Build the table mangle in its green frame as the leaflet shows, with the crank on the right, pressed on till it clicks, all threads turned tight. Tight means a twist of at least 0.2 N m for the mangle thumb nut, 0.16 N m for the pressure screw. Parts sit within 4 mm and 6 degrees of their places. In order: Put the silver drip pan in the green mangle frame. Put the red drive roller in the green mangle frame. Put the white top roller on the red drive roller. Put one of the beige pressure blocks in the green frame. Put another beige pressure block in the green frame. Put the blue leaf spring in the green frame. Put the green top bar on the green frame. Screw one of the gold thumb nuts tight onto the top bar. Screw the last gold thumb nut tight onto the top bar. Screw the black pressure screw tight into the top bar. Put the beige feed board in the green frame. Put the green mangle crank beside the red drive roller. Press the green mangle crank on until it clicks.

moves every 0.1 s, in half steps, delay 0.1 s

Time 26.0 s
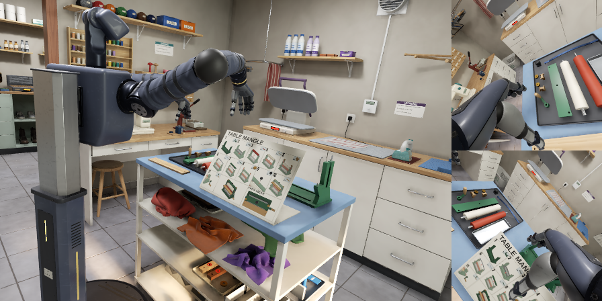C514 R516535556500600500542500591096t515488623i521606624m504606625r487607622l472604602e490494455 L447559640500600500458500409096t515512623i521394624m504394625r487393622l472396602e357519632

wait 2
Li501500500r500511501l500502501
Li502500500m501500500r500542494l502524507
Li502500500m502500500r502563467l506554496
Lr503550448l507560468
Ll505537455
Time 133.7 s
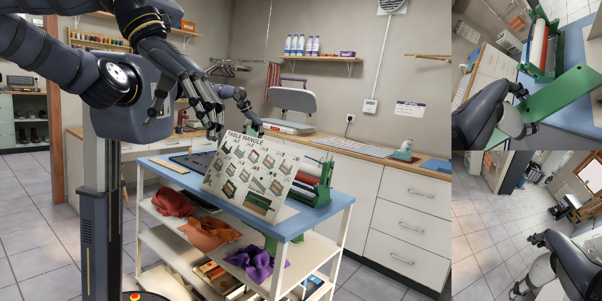C514 R485522365500600500596500473096t515488623i521606624m504606625r487607622l472604602e382480374 L542568603490598514401489509048t515486625i524423626m507423625r490457556l478458551e449515630

L592456420499456494500t503461488m499520494
L596460423497456494500
L601472429497454492500
L606486436495454489500
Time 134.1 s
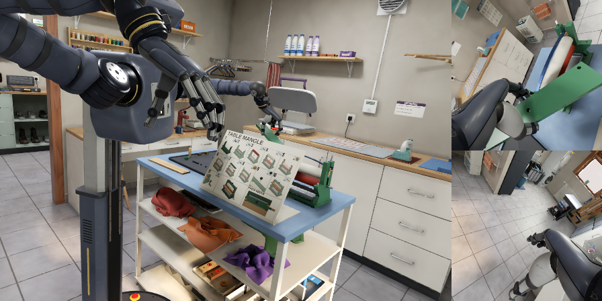C514 R485522365500600500596500474096t515488623i521606624m504606625r487607622l472604602e382480374 L562559586491599510403493477048t515486625i524423626m506423625r490457556l478458551e478512626

L610502442493454487500
L607512450493454487500e606494424
L590514458495462487500t502462489i497520495e585492429
L568512470497470490500
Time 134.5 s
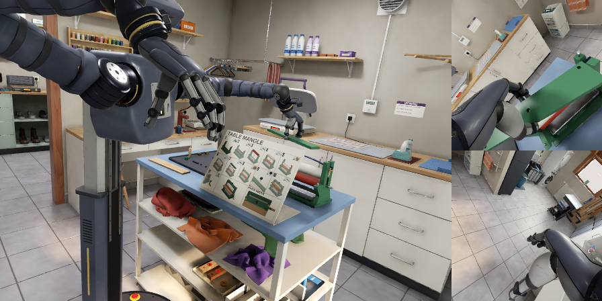C514 R485522365500600500596500473096t515488623i521606624m504606625r487607622l472604602e382480374 L586559573496600503416498445048t515486625i524423626m506423626r490457556l478458551e505511611

L540516485497482494500
L517520496498492496500t503461488i499521495
L502512502
L498502502
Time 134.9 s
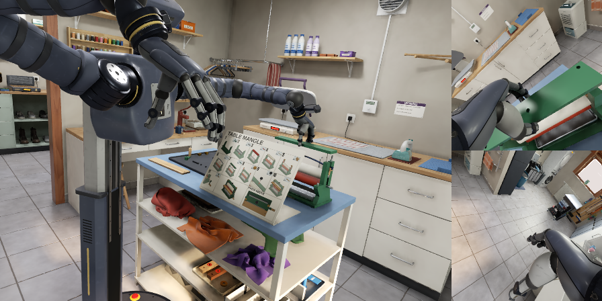C514 R485522365500600500596500473096t515488623i521606624m504606625r487607622l472604602e382481374 L597564568501600501426501433048t515486625i524423625m506423626r490457556l478458551e514512602

hold
hold
hold
hold
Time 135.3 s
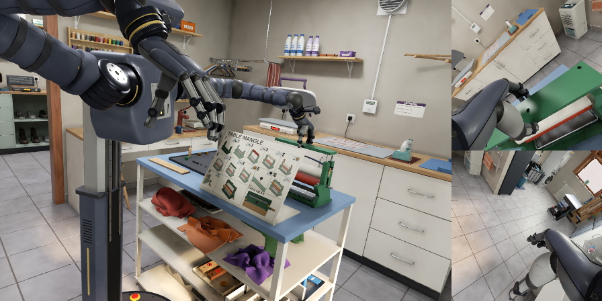C514 R485522365500600500596500473096t515488623i521606624m504606625r487607622l472604602e382481374 L597564568501600501426502433048t515486625i525423625m506423626r490457556l478458551e514512602

hold
L496494502
hold
Lt503462489
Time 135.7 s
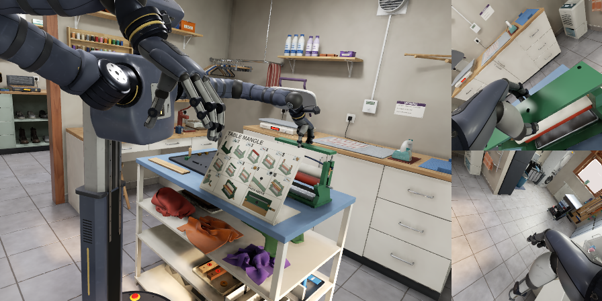C514 R485522365500600500596500474096t515488623i521606624m504606625r487607622l472604602e382481374 L596564568501600501426502433048t515486625i525423625m506423626r490457556l478458551e514512602

hold
hold
L500502498500498502500
L502510498500496502500
L502514500
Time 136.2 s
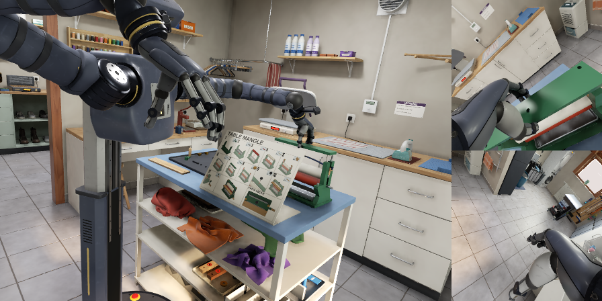C514 R485522365500600500596500474096t515488623i521606624m504606625r487607622l472604602e382481374 L596565568500600501426501433048t515486625i525423625m506423626r490457556l478458551e514512602

L500514500
L498516498
L496520498
L498518500
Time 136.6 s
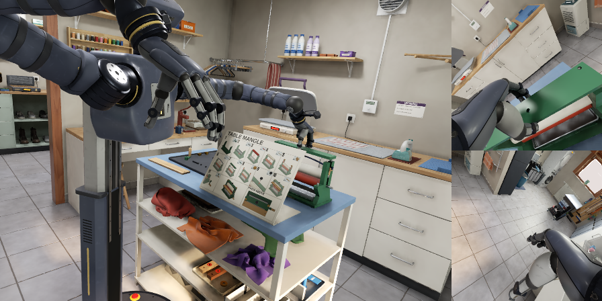C514 R485522365500600500596500474096t515488623i521606624m504606625r487607622l472604602e382481374 L597570568500600501427501432048t514486625i525423625m506423626r490457556l478458551e515513601

L500514500
L498506500
L498500500
L498496500t504462489i497520495m499519494
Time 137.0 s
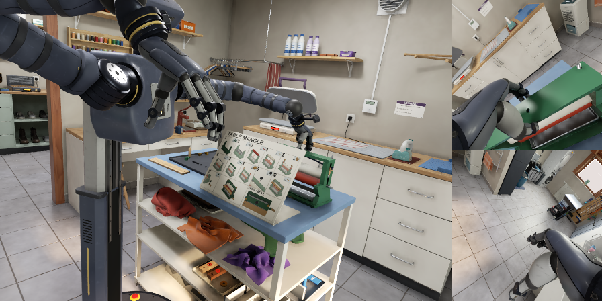C514 R485522365500600500596500474096t515488623i521606624m504606625r487607622l472604602e382481374 L597573568500600501427501432048t514486625i525423625m506423626r490457556l478458551e515515601

hold
L498498500t503471493i498515497m500515496
Lt501490499i500505499m500505499
Lt500501500i501499500m500499500
Lt500502500i501498500m500498500
Lt500503500i500497500m500497500
Lt500503500i500496500m500496500
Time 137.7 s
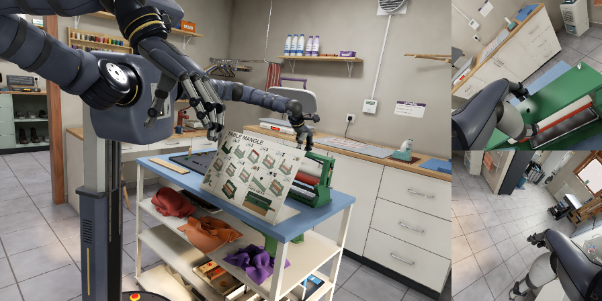C514 R485522365500600500596500474096t515488623i521606624m504606625r487607622l472604602e382481374 L597573568500600501427501432052t515488625i525421625m506421626r490457556l478458551e515515601

Lt500507500i500492500m500492500r500502503l500502504
L500502500t500504500i500495500m500495500r500503504l500501503
Lt500501500i499499500m500499500r500500505l501502505
Lt500498500i499501500r500501503l501501503
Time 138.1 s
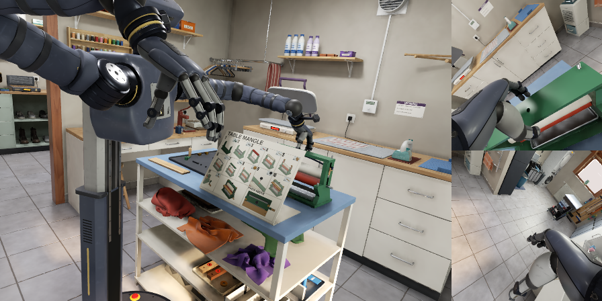C514 R485522365500600500596500474096t515488623i521606624m504606625r487607622l472604602e382481374 L596573568500600501427501432065t514494625i525414625m506414626r490459559l478460553e515515601

Lr500500502
Lr500500502l500500502
Lr500500502
Lr500500502l500500502
Lr500500502l500500502
Lr500500502
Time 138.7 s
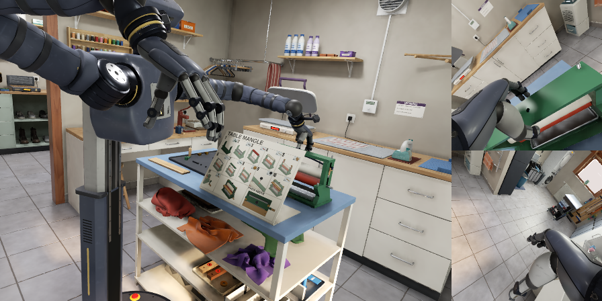C514 R485522365500600500596500474096t515488623i521606624m504606625r487607622l472604602e382481374 L596573568500600501427501432062t515492625i524415625m506415626r490459564l478461558e515515601

hold
Lr500501501
L502500500
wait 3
L500484500
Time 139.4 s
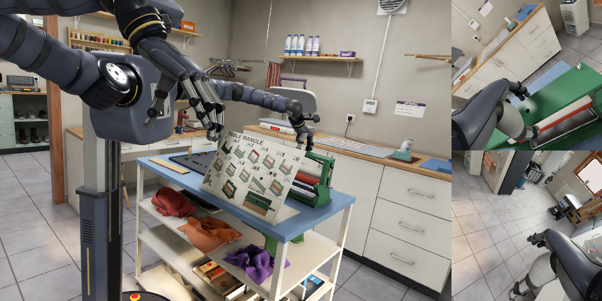C514 R485522365500600500596500474096t515488623i521606624m504606625r487607622l472604602e382481374 L597573568500600501427501432062t515492625i524415625m506415626r490460566l478461559e515515601

L498468504t500497500i500504500m500505500
L486452516494498497500t500489500i500512500m500512500
L470446535487494492500t500489500i500512500
L448452566477488487500t500490500i500505500
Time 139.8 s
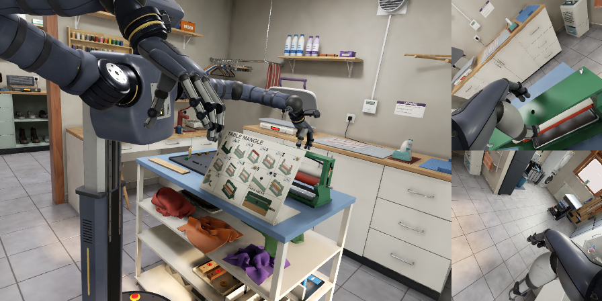C514 R485522365500600500596500473096t515488623i521606624m504606625r487607622l472604602e382481374 L596567569501600500427501432053t515488625i524420626m506421626r490460566l478461559e513513603

L427466590470484482500t500497500i500503500
L416482601472486483500t500501500m500502500l501500500
L411494602481490488500t501495499i500505500m500504499r500500499
L410508596493496493500t500498500i500501500m500500499r500499500
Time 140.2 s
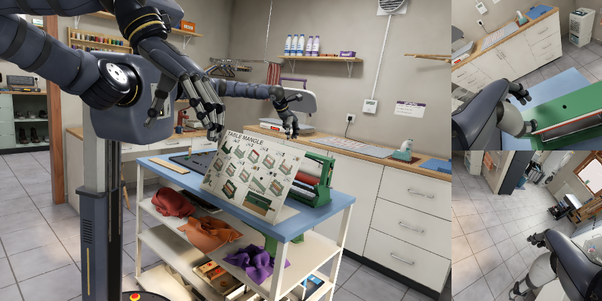C514 R485522365500600500596500474096t515488623i521606624m504606625r487607622l472604602e382481374 L582559586514597482434495425038t515481625i524427626m506427626r490460566l478461559e491513620

L409522590502500496500i500499500
Re498500500 L411532588510502499500t500501500m500498500r500500501e382502524
L411536588514504502500
L411538590514506502500
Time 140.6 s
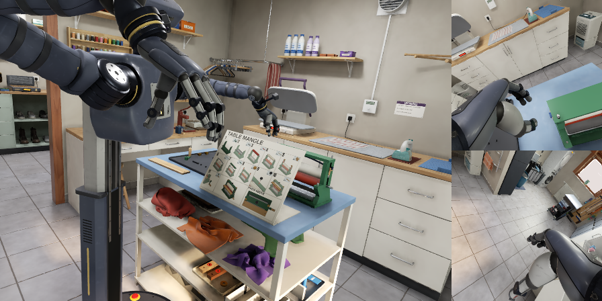C514 R485522365500600500596500473096t515488623i521606624m504606625r487607622l472604602e382481374 L562563606518597482435498424036t515478625i524428626m506428625r490459566l479461559e463513629

L411538592512504503500
L413538590509504505500e402492492
L417538591507504507500e411492487
L419540593505504507500e425488485
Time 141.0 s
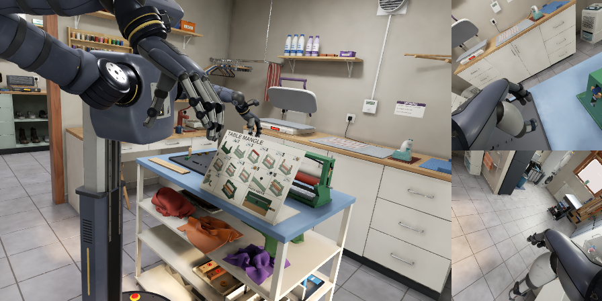C514 R485522365500600500596500474096t515488623i521606624m504606625r487607622l472604602e382481374 L543571627515598490432503427036t515479624i524428626m506428625r490460566l479461559e440511629

Re500504500 L418542595503504510500e441484485
L420542595501502512500
L422540598499502512500
L422540598499502512500e485484494
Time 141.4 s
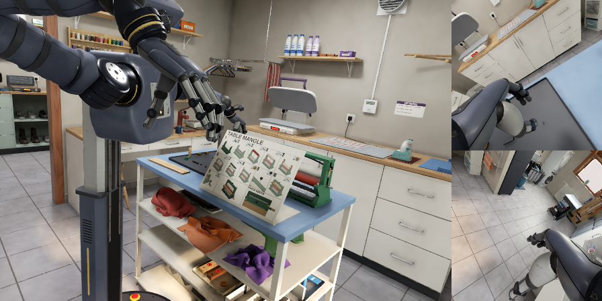C514 R485522365500600500596500474096t515488623i521606624m504606625r487607622l472604602e382481374 L525580647508599492430500429036t515479624i524428626m506428625r490460566l479461559e427508626

L420542595498502514500e492494497
L417544591499502512500e492502497
L411546586501502508500e483514494
L404546577506500503500e471526491
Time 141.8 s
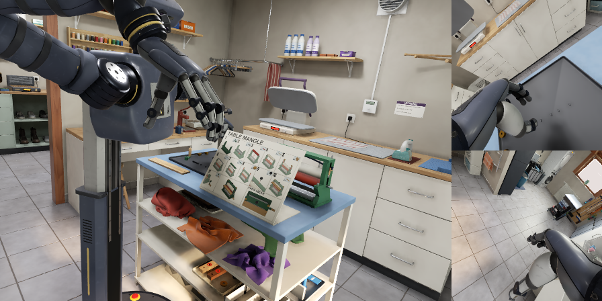C514 R485522365500600500596500473096t515488623i521606624m504606625r487607622l472604602e382481374 L507590668499600490429492430036t515479624i524428626m506428625r490460566l479461559e424506625

L399546569508500501500e459540485
L394548562510498499500
L395550556511498495500
L406550547511498495500
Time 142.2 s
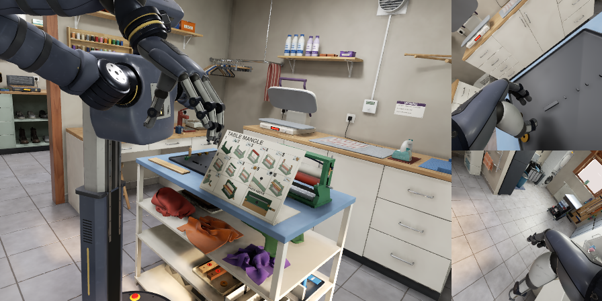C514 R485522365500600500596500474096t515488623i521606624m504606625r487607622l472604602e382481374 L485600684498600495429495429036t515479624i524428626m506428625r490460566l479461559e416514622

L425550537508498497500
L455546521
L483536508502500498500
L498520502
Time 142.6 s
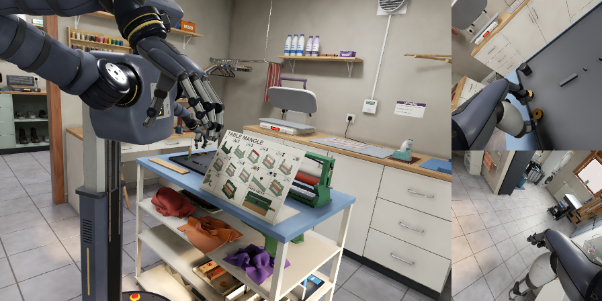C514 R485522365500600500596500474096t515488623i521606624m504606625r487607622l472604602e382481374 L469611692501600500430501428036t515479624i524428626m506428625r490460566l479461559e410528617

hold
hold
hold
L502512500502500502500
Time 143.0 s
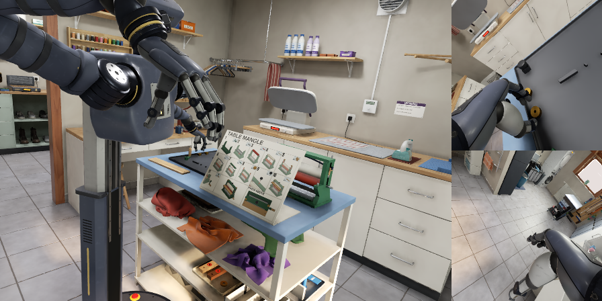C514 R485522365500600500596500474096t515488623i521606624m504606625r487607622l472604602e382481374 L469613692502600501430502428036t515479624i524428626m506428625r490460566l479461559e410531616

L504526500
L504532500
L502530500
L500518500
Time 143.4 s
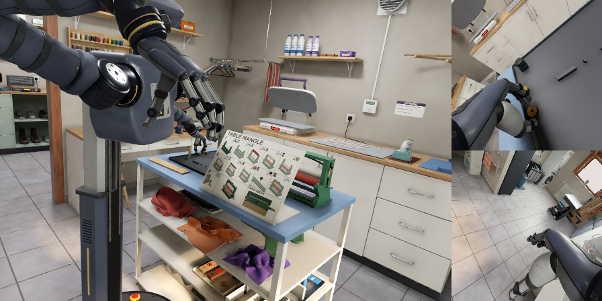C514 R485522365500600500596500474096t515488623i521606624m504606625r487607622l472604602e382481374 L469618692501600501430501428036t515479624i524428626m506428625r490460566l479461559e412534617

hold
hold
Lt500496500i500505500m500504500
Lt500488500i500513500m500511500
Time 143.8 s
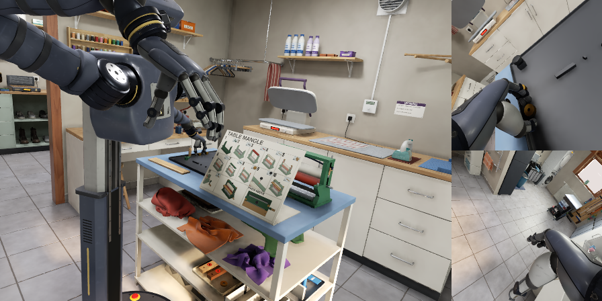C514 R485522365500600500596500473096t515488623i521606624m504606625r487607622l472604602e382481374 L469620692501600502430502428036t515479624i524428626m506428625r490460566l479461559e413536617

Lt500488500m500511500
Lt500497499i500502499m500501499r500500499
Lt501491497i499504498m500502498r500500498l500500499
Lt502483494i498508497m499506497r500500497l500500497
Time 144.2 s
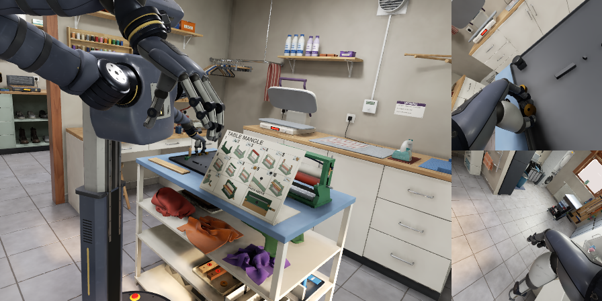C514 R485522365500600500596500473096t515488623i521606624m504606625r487607622l472604602e382481374 L469620692501600502430502428020t515472625i524436626m506436625r490460566l479461559e413536617

Lt502480494i498511497m499509497r500500497
Lt502482494r500500497l501500497
Lt502482494i498511496m500509497r500500497
Lr500500497l501499498
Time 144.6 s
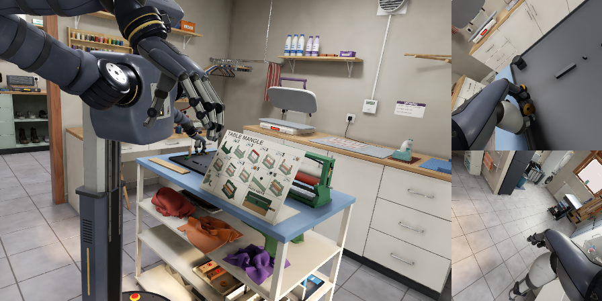C514 R485522365500600500596500474096t515488623i521606624m504606625r487607622l472604602e382481374 L469620692501600502430501428017t515469624i524437625m506436624r490460562l479461556e413536617

Lr500500497l500500498
L500498498
L500484500t502481494i499510497r500499497l500500498
L500466500
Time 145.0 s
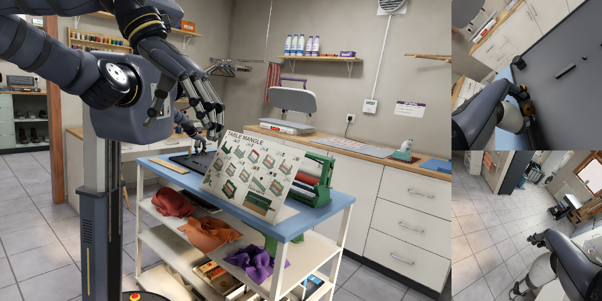C514 R485522365500600500596500474096t515488623i521606624m504606625r487607622l472604602e382481374 L469620692501600501430502428017t515469624i523437625m506437624r491460559l479460553e413535617

L507444495500500502500
L520430486497502506500r499499499l500499499
L548440465492506515500
L577462447487508523500
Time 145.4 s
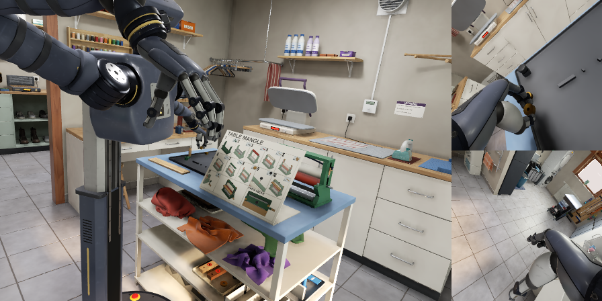C514 R485522365500600500596500474096t515488623i521606624m504606625r487607622l472604602e382481374 L472607690497600500430498429017t515469624i524437625m506436625r490459557l479459552e411525618

L599476433487508527500r500499499l500499499
L606482424487508527500
L602480417487506521500
L597472415491502511500
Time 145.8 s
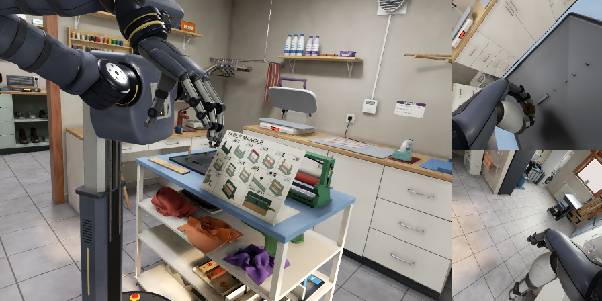C514 R485522365500600500596500473096t515488623i521606624m504606625r487607622l472604602e382481374 L493602674478597492428478435017t515469624i524437625m506436625r490458556l478458551e426508626

L589466410496498502500
L585464407499494492500e520496504
L582464405500492482500
L580462405503490476500
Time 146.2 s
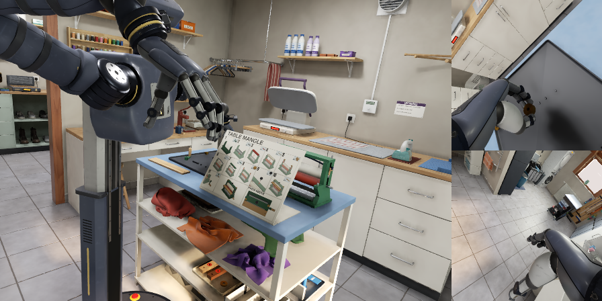C514 R485522365500600500596500473096t515488623i521606624m504606625r487607622l472604602e382481374 L512595655480597489429478433017t515469624i524437625m506436625r490458556l478458551e435504628

L578460404505490478500
L580458405504492480500e523520507
L582456405504496486500
L583454407505502495500
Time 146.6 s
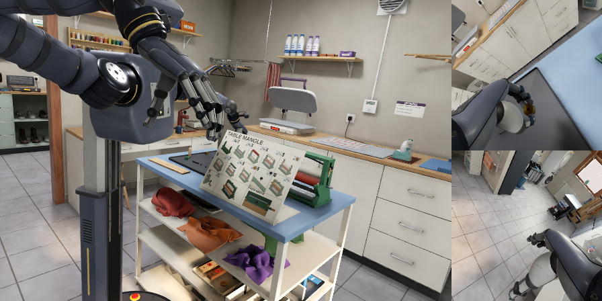C514 R485522365500600500596500473096t515488623i521606624m504606625r487607622l472604602e382481374 L530586634496600492431491429017t515469624i524437625m506436625r490458556l478458551e438506629

L585452409506504501500
L585448411506504503500
L583446411504498500500
L579444411504492496500
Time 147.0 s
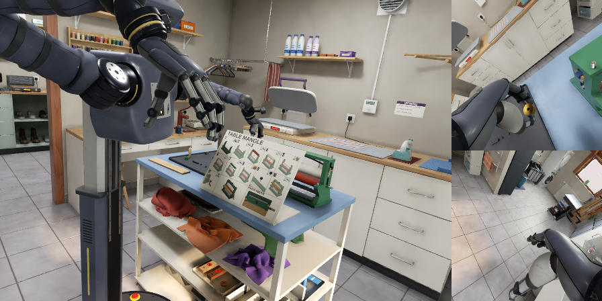C514 R485522365500600500596500474096t515488623i521606624m504606625r487607622l472604602e382481374 L548575614496600496429494430017t515469624i524437625m506436625r490458556l478458551e456509630

L577442412505488495500
L572446416505488493500
L559458428505488493500
L545472447505490495500
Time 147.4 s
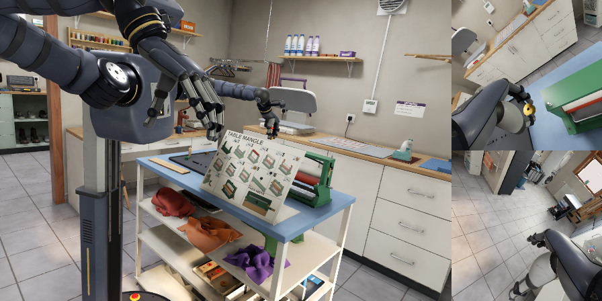C514 R485522365500600500596500473096t515488623i521606624m504606625r487607622l472604602e382481374 L565563596501600499435500424017t515469624i524437625m506436625r490458556l478458551e479513625

L526494469
L512514487500498498500
L502516498
hold
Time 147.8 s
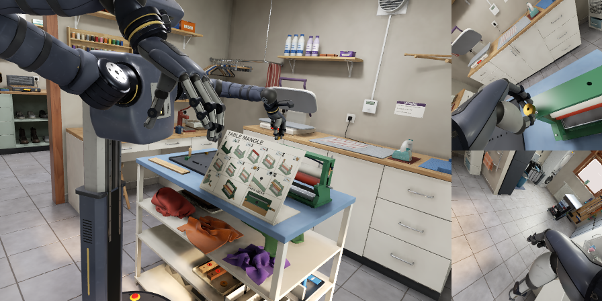C514 R485522365500600500596500473096t515488623i521606624m504606625r487607622l472604602e382481374 L570563590503600501438503421017t515469624i524437625m506436625r490458556l478458551e490514621

Lt501482494r500499500
hold
hold
L500504498502500502500t501485495i498509497m500507497
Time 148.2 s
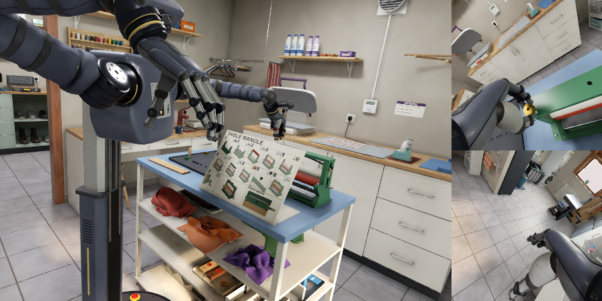C514 R485522365500600500596500473096t515488623i521606624m504606625r487607622l472604602e382481374 L570563590503600501438503421017t514469624i524437625m506436625r490457556l478458551e490514621

L502510500t501488497i498507498m500506498
L502514500502500502500
L502516500i499507498
L500514500
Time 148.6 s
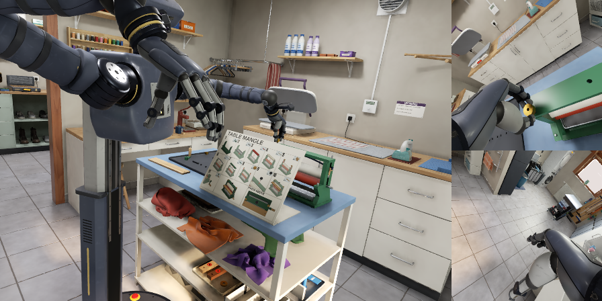C514 R485522365500600500596500474096t515488623i521606624m504606625r487607622l472604602e382481374 L570566590501600502438503421018t514470624i523437625m506436625r490457556l478458551e491515620

L498512500
hold
Lt502486496i499508498
L500502500t502484495i498509497m500508497
Lt502482494i498510497
L500502500500502500500t502481493m500509496
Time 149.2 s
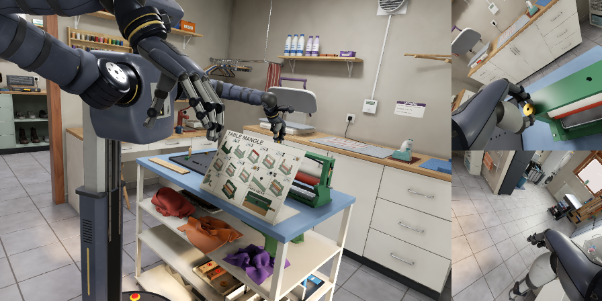C514 R485522365500600500596500474096t515488623i521606624m504606625r487607622l472604602e382481374 L570568590501600502438503421018t514469624i524437625m506436625r490457556l478458551e491515620

L500502500500512500500
L498502500500524500500
L498502500500542500500
L500502502500558500500
